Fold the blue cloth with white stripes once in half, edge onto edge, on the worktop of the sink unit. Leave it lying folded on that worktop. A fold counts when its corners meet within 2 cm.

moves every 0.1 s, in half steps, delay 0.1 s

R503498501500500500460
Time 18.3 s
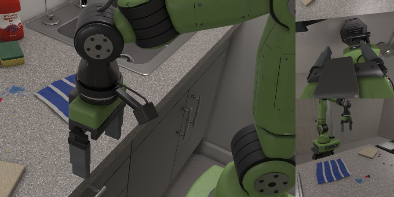C538 R490619361500600500543500590094e551539364

R499504514500498500460
R493512532500494500460
R487524557500488500500
R482534578500484500500
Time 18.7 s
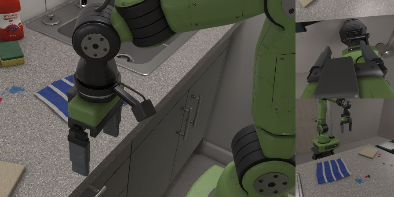C538 R489621365500600500540500592089e550539365

R477542590500482500460
R475542594501482502460
R476544593501482502471
R478544592501482502500
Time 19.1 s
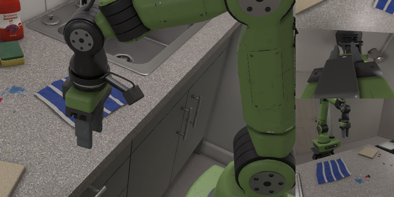C538 R483629383500600500528500596031e541541368

R477546590500482500500
R477548590500480500500
R478552588501480502500
R480554587501482502500
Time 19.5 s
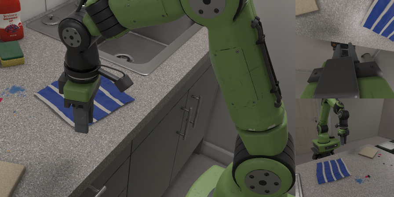C538 R478640402501600500515500599024e529546376

R480558580501482502500
R481564574501482502500
R485558558501484502500
R493546535501490502500
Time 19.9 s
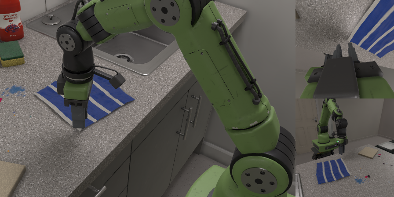C538 R474653418501600500502500600024e518555386

R498526515501494502500
R502510503
R503500501
hold
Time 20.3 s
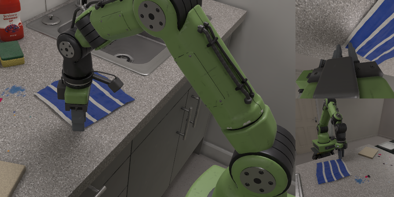C538 R473658421500600500498500600024e514560389

hold
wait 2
R503494501
hold
hold
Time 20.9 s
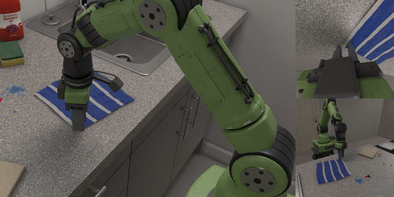C538 R473658421500600500498500600024e514560389

hold
R503500498
R503504498
R502508499497498499500
R502508499
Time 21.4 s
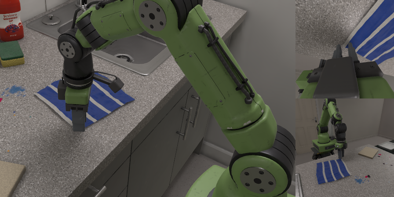C538 R473658421500600500498500600024e514560389

R502508499500498500500
R503510498
R502510499
R501510502
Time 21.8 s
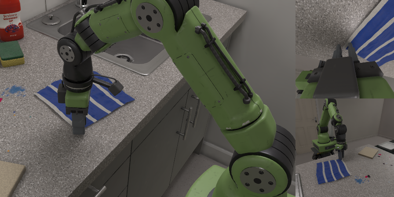C538 R473661421500600500497500600024e513561390

R501510502
R503510501
R503498501
hold
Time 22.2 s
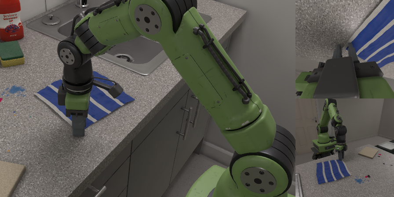C538 R473662421500600500497500600024e513562390

hold
R502498499
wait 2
R502500499500500500488
R503500501500500500476
R503502501
hold
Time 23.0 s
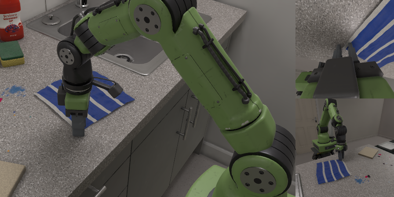C538 R473662421500600500497500600024e513562390

hold
hold
hold
hold
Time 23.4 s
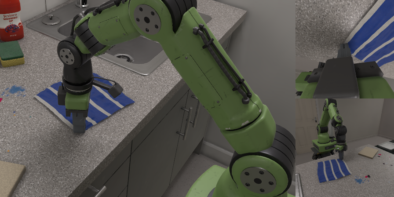C538 R473662421500600500497500600002e513562390

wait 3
R501492506498508501500
R501480518498516501500
R500466535500528500500
R499458545500534500500
R497460553500538500500
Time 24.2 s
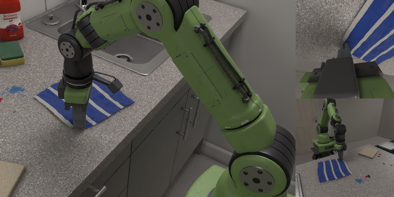C538 R473659424500600500507500600001e514561392

R497468558500538500500
R497474562500540500500
R501478564500540500500
R504484565500540500500
